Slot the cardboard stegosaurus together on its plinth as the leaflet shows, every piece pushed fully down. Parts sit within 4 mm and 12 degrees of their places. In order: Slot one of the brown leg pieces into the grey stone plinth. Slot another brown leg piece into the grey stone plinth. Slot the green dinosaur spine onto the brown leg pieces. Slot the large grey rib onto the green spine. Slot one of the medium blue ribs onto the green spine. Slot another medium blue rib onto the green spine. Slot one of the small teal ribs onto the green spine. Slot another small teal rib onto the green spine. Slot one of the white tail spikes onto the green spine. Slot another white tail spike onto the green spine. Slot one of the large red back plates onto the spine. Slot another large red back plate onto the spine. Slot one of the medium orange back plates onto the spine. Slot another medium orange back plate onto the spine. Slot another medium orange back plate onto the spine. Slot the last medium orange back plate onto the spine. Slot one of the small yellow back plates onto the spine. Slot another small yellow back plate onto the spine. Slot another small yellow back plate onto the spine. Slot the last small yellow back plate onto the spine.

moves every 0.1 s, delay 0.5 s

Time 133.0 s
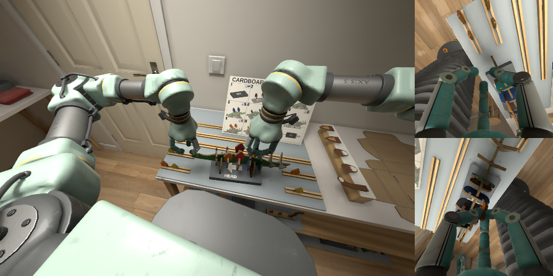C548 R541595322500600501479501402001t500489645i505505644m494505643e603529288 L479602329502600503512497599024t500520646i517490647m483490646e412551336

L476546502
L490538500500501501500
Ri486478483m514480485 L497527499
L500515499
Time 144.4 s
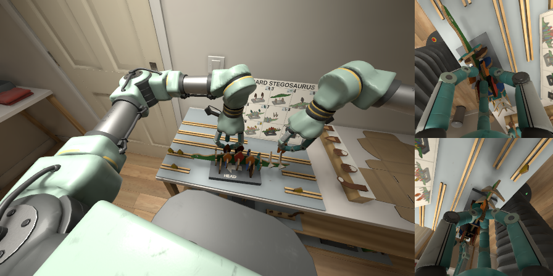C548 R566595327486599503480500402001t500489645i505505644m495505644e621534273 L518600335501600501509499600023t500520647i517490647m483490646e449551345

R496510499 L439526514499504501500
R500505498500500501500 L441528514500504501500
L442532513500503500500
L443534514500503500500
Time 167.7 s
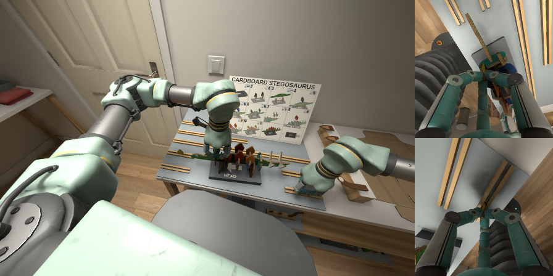C548 R591632303500600500477500403002t500489646i506505644m494505644e635551253 L508605326500600501512499599001t500510645i505494644m495494644e442555345

L500502500
L500504500
L500505499
L499506499
L499508499
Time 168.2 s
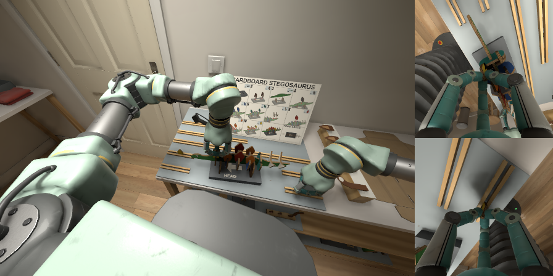C548 R591632303500600500477500403002t500489646i506505644m494505644e635551253 L508602326500600501512499599001t500510645i505494644m495494644e442553345

L499511499
L499513499
L499514499
L499513499
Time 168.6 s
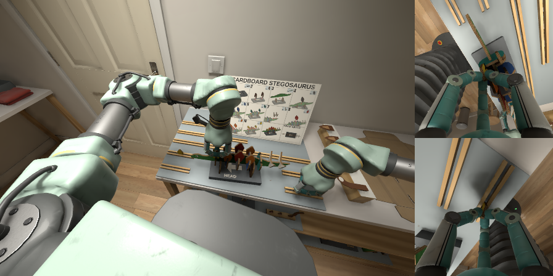C548 R591632303500600500477500403002t500489646i506505644m494505644e635551253 L509604326500600501512499599001t500510645i505494644m495494644e442554345

hold
hold
L499501499
hold
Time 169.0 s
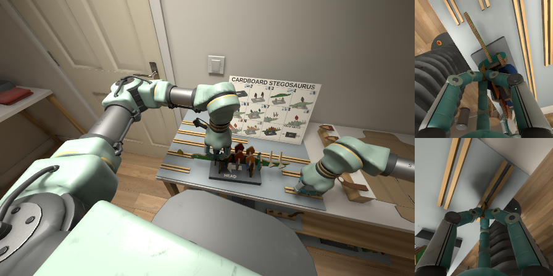C548 R591632303500600500477500403002t500489646i506505644m494505644e635551253 L509608326500600501512499599001t500510645i505494644m495494644e442556345

hold
hold
Ri484486487m517485486
R499494499 Lt500488494i487509491m513509491
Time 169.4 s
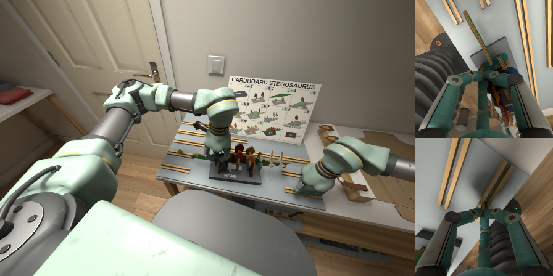C548 R591632303500600500477500403002t500489646i506505644m494505644e635551253 L509610326500600501512499599001t500510645i505494644m495494644e442558345

R499485499 L499500500t500501500i499500500m501500500
R497470500 Lt500502500i501499500m499499500
R494454501500499500500 Lt500503500i502499500m498499500
R488443504500498500500 Lt500504500i503499499m497499499
R481438508501496499500 Lt500507501i507498500m494499500
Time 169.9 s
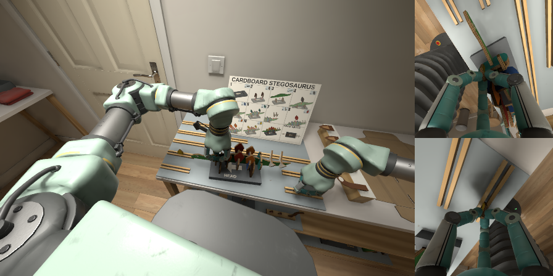C548 R591632303500600500477500403002t500489646i506505644m494505644e635551253 L508610326500600502512498599001t500510645i505494644m495494644e442558345

R472440511501496499500 Lt500509502i510498502m492498502
R463444515501495499500 Lt500510502
R455452518501496500500 L499495499t500510503m495499502
R448461522501496500500e468472542 L499486499t500510503
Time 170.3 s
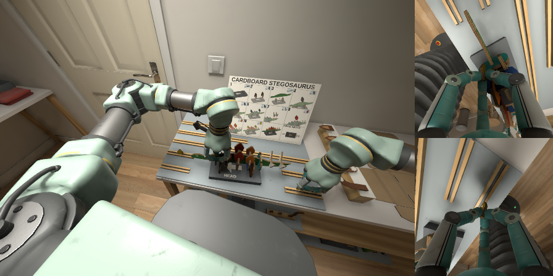C548 R590622303500600501477501403002t500489646i506505644m494505644e635547252 L508610326500600501512499599007t500512645i507492645m492492644e441558345

R444472523501496500500m516485486e463479546 L495477501
R440482525501496499500 L488472505t500499500m499500500
R444496522501496499500 L475477512500501500500t500496499
R453509518501497500500 L461488520500502500500t500495499
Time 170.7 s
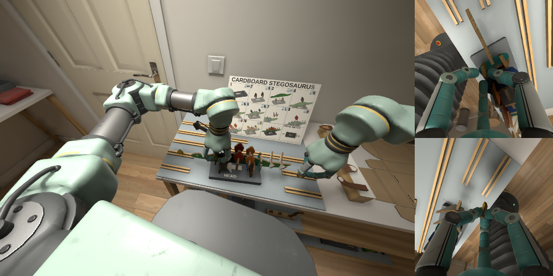C548 R581603307501600502482502402002t500489646i506505644m494505644e632536257 L508610326500600501512499599020t500518645i516490646m485490646e442558345

R468518512 L450502526499503500500
R482521506 L445514529499503500500
R493517502 L445524529499504501500
L446531529500504501500
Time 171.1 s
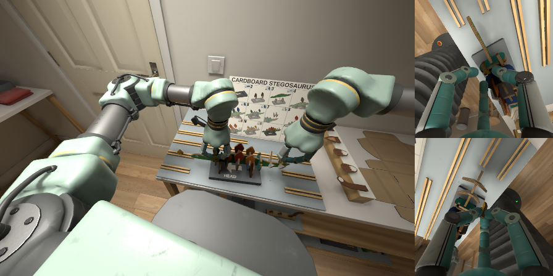C548 R562594315502600503487503401002t500489646i506505644m494505644e620528272 L506604327500600501512499599027t500524647i517490646m483490646e440555344

L449537527500504500500
L452541526500503500500
L459543521500503500500
L469544516
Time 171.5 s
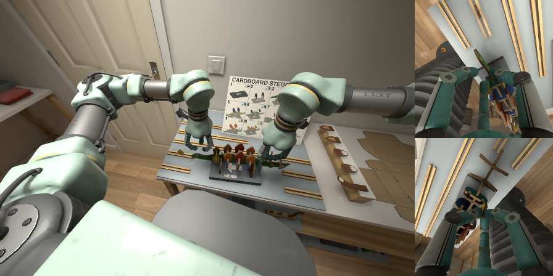C548 R552600319502600503489504401002t500489646i506505644m494505644e611531282 L491605336500600500515500599024t500520646i517490646m483490646e424552341

L481539510
L491531504
L498519501
L500510499
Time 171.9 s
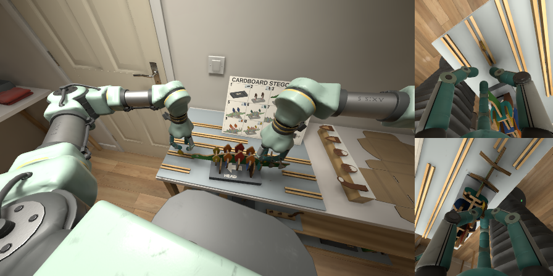C548 R551602320501600504489504401002t500489646i506505644m494505644e611533283 L473618345500600499519501598024t500520646i517490646m483490646e406557333

L501503498
hold
hold
hold
